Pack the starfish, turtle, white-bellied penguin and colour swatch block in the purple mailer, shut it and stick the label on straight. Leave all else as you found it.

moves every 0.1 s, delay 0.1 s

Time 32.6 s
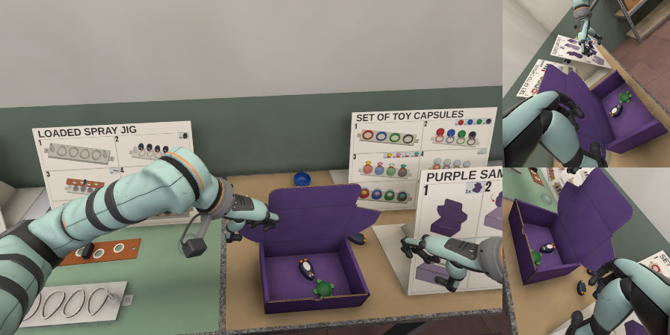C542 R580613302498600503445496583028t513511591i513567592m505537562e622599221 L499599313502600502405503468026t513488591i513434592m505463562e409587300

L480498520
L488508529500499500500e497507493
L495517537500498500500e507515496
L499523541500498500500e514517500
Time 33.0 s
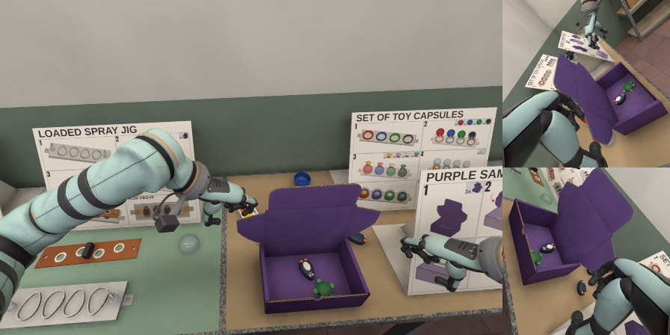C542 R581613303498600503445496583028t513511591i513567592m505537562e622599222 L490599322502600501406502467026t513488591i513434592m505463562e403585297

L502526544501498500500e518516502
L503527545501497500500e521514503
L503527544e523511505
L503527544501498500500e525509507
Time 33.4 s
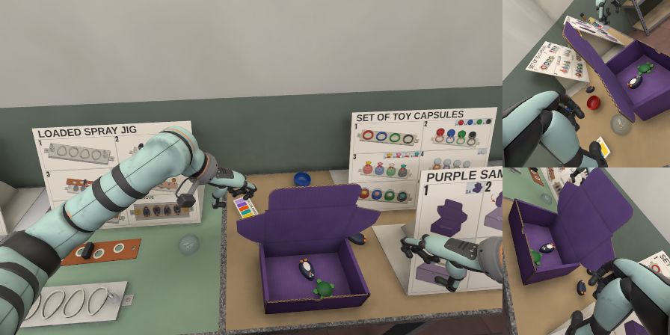C542 R580613303498600503445496583028t513511591i513567592m505537562e622599221 L490610342502600500407502464026t513488591i513434592m505463562e410591297

L503527545502497500500e527507508
L502527545502497501500e529503510
L502527545e533499512
L502520534502498500500
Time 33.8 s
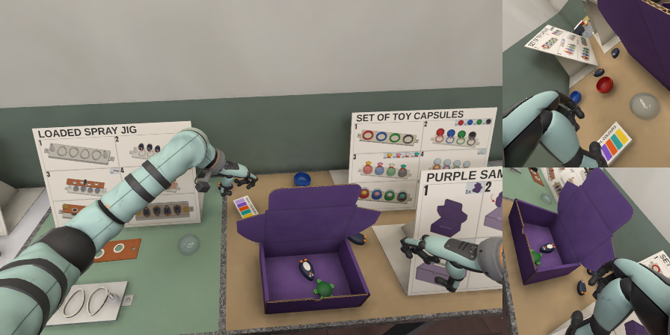C542 R580613302498600503445497583028t513511591i513567592m505537562e622599221 L491623362502600500408502461026t513488591i513434592m505463562e422594301

L501508515
hold
hold
hold
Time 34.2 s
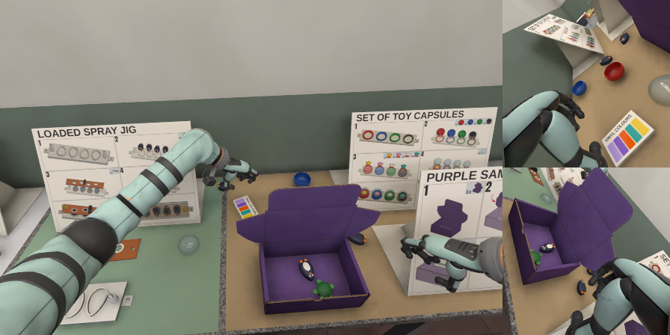C542 R580613302498600503445496583028t513511591i513567592m505537562e621599221 L492628371502600501408502460026t513488591i513434592m505463562e428593304

L500499499500500500500t500500501i500499501m500500501
Lt501504506i500494507m499500510
Lt502511512i502486513m499491527
Lt501519512i503482511m498467540
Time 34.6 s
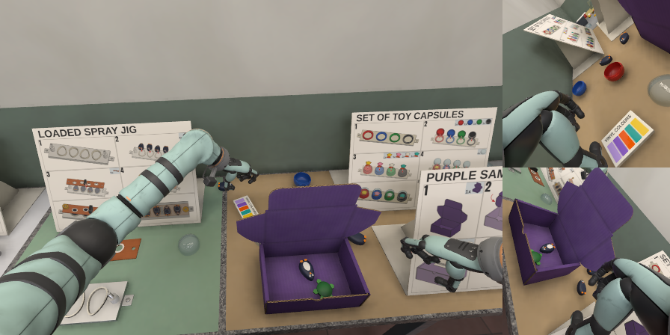C542 R580613302498600503445496583028t513511591i513567592m505537562e621599221 L492628371502600501408502460028t513488592i513432594m505464564e428593304

Lt500518507i504486506m499449533
Lm499461518
Lt498505500i502496500m500476503
Lt498503499m500489499
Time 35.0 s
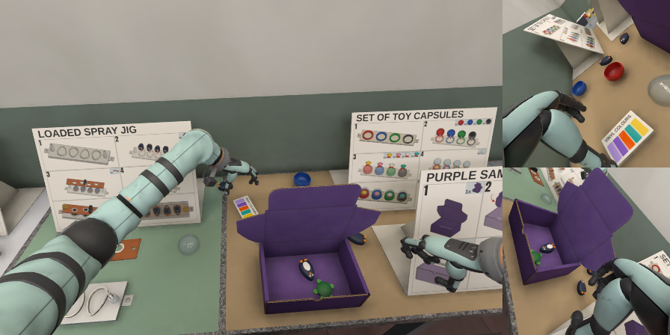C542 R580613302498600503445496583028t513511591i513567592m505537562e621599221 L492628371502600501408502460078t514508604i517413605m504422606e428593304

Lt499502500
hold
L500505497t500493501i500505501m500505500
L502517494500499500500i500505501
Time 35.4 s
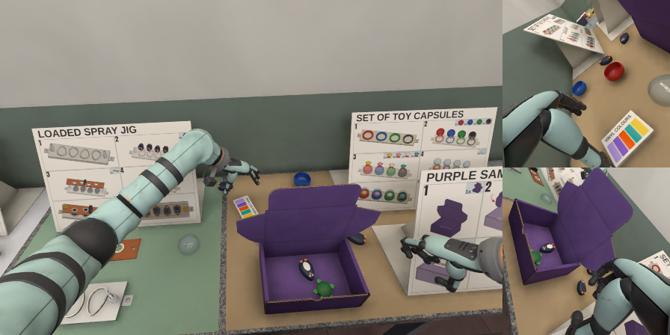C542 R580613302498600503445496583028t513511591i513567592m505537562e621599221 L492628371502600501408502460080t513511603i518411604m504411605e428593304

L503524493500498500500t500494501i500505500
L502525493i500501499m500505500
L501523494500499500500
L500519496t500498500i500497498
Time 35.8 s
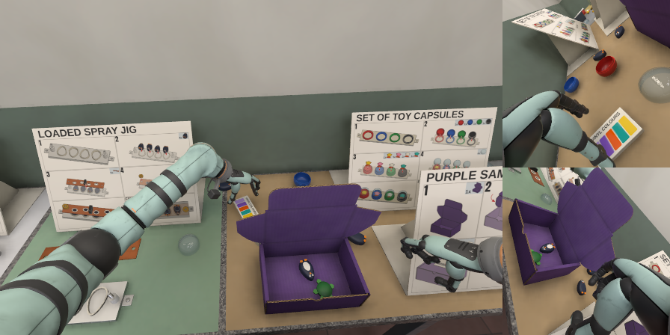C542 R580613302498600503445496583028t513511591i513567592m505537562e621599221 L493638369502600501409502458073t513504604i517420607m504417605e429598301

L500517498
L499516499t500499499
L499511499i501494498m500501500
L500504499t500495501i500497499m500502500
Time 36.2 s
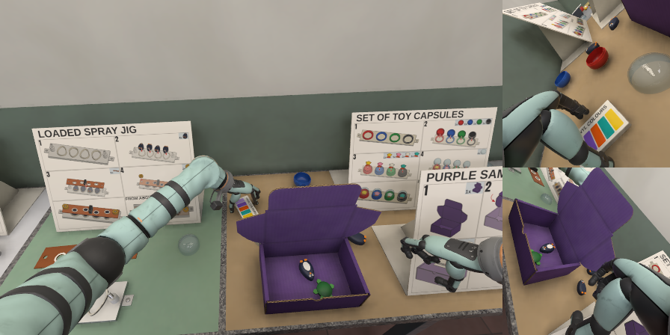C542 R580613302498600503445496583028t513511591i513567592m505537562e621599221 L494647368502600501409502458069t513502604i517421607m504420605e431600299

Lt499500500i501497498m500500501
Li500497498m500499500
Li500497498
Lt500496500m500504500
Li500496498m500505500
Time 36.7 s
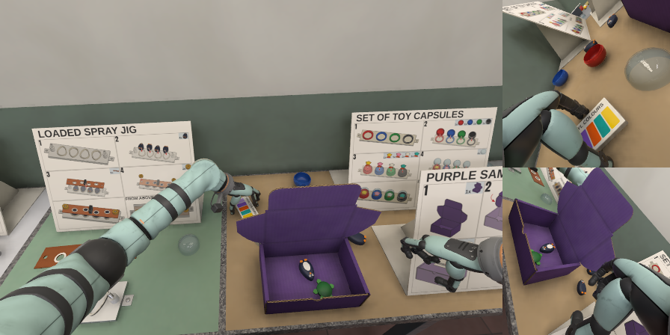C542 R580613302498600503445496583028t513511591i513567592m505537562e621599221 L494648368502600501409502458068t512501605i517421607m504420605e432601299

Li501496498m500505500
Lt500496500i501492498m500505500
Lt500496500m500505500
Lt500496500i500493498m500505500
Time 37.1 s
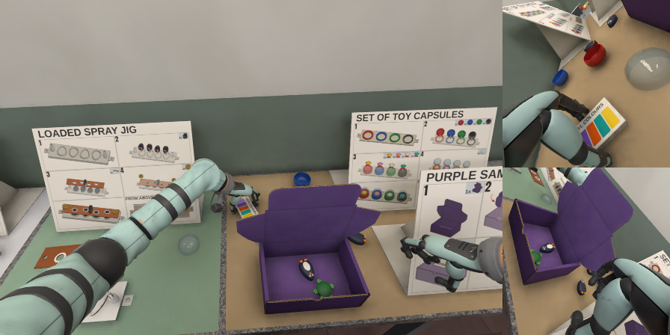C542 R580613302498600503445496583028t513511591i513567592m505537562e621599221 L494648368502600501409502458061t513496605i518418606m504426605e432601299

Lt500496500m500505500
Lt500496500m500505500
Lm500505500
Lt500498500i500501501m500501500
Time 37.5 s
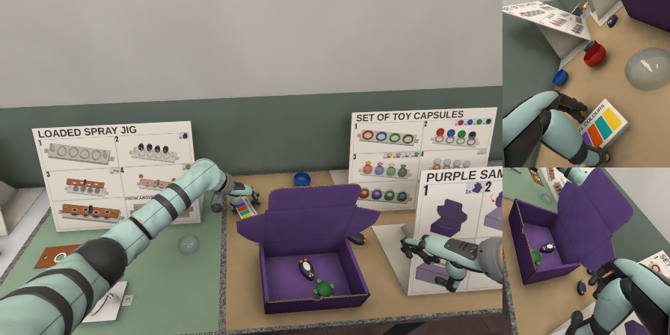C542 R580613302498600503445496583028t513511591i513567592m505537562e621599221 L494648368502600501409502458058t513493605i518414605m504431606e432601299

Lt500492499i500505501m500502499
Lt500487499i500508502m500503499
Li500507502m500505499
Lt500488499i500507501m500509499
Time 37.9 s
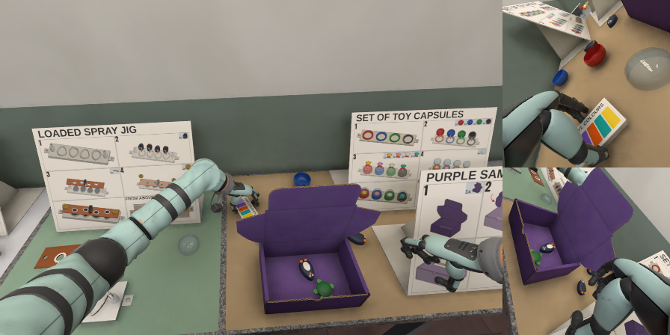C542 R580613302498600503445496583028t513511591i513567592m505537562e621599221 L494648368502600501409502458052t513489604i518419607m504429605e432601299

Lt500490499
hold
Li500501500m500511498
L499498499t499488498i500502500
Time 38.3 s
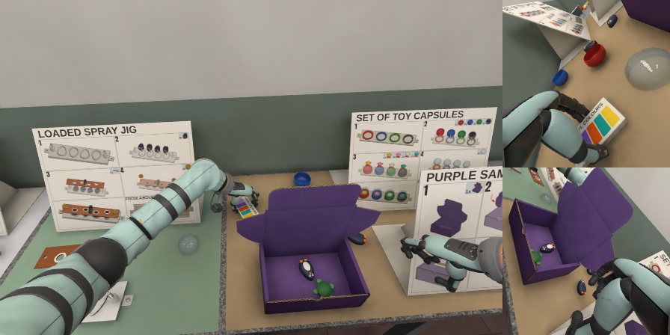C542 R580613302498600503445496583028t513511591i513567592m505537562e621599221 L494648368502600501409502458049t514488605i518425607m503429606e432601299

L499497499t499487498
Li500502500m501512498
Lt499486498i500502500m501513498
hold
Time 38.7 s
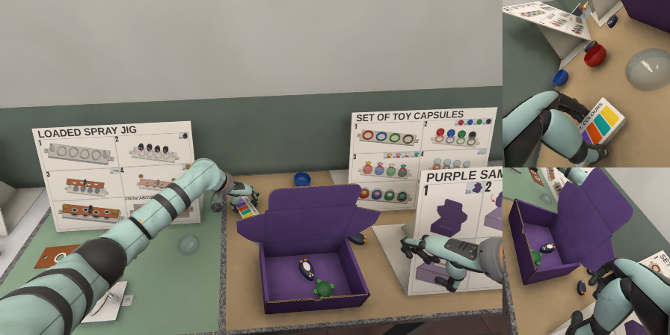C542 R580613302498600503445496583028t513511591i513567592m505537562e621599221 L494648368502600501409502458047t514488604i518426607m503429606e432601299

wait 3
L500498499
hold
hold
L499498499
Lt498486498
L499497499
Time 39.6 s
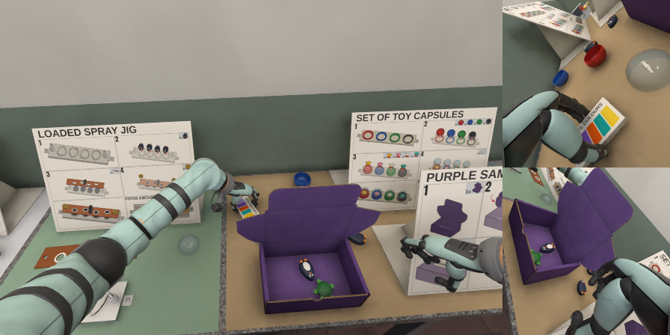C542 R580613302498600503445496583028t513511591i513567592m505537562e621599221 L494648368502600501409502458047t514488604i518427607m503429606e432601299

L499490499
L499481499
L500470499
L499462498
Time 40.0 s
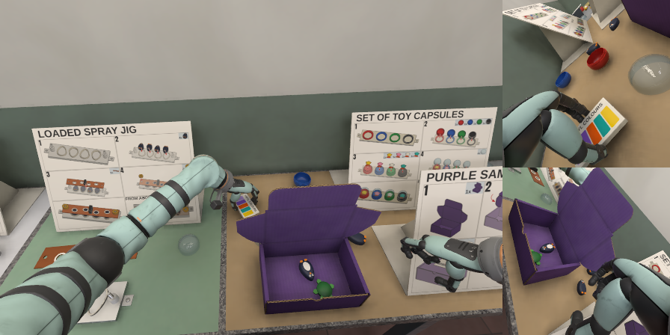C542 R580613302498600503445496583028t513511591i513567592m505537562e621599221 L494644368502600501409502458047t513488604i518427607m503429606e430600299

L495462492
L491468484
L485480473
L480491463
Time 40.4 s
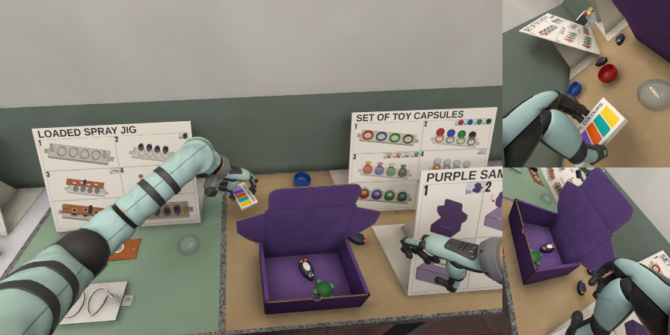C542 R580613302498600503445496583028t513511591i513567592m505537562e621599221 L492629364501600501410502457047t513488604i518427607m503429606e424596300

L476497457
L475499455499499499500
L475500454e466508468
L475501454499500500500e468505467
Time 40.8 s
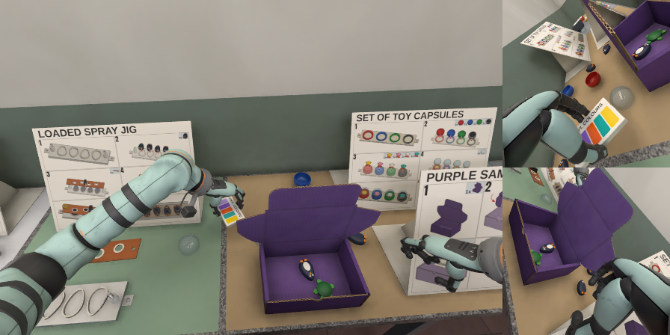C542 R580613302498600503445496583028t513511591i513567592m505537562e622599221 L483627347502600502410503457047t513488604i518427607m503429606e408599290

L475501454e468501466
L476501454e470498465
L481500457e474497468
L487499461e480497473
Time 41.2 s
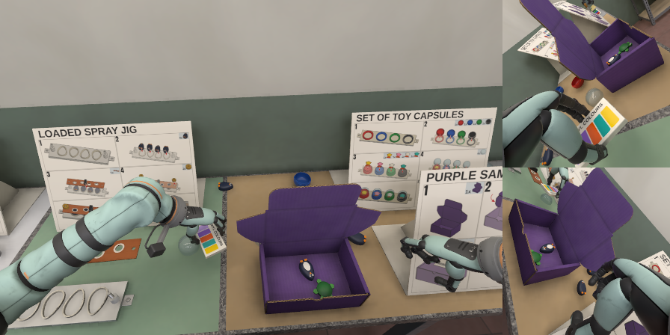C542 R580613303498600503445496583028t513511591i513567592m505537562e622599221 L472627327502600502410503456047t513488604i518427607m503429606e393600274

L498499468
L509498474
L521496482
L532494489
